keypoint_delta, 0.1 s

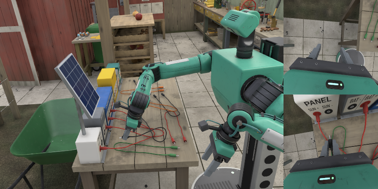R -130 672 941, -42 91 1, 1 -1 100, 14. L 178 577 616, -42 91 5, 13 0 99, 66. Base. Camera 1610, -3 44 90, 100 8 0

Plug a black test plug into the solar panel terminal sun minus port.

R465528502499498512499499485 L500500500 B500500500
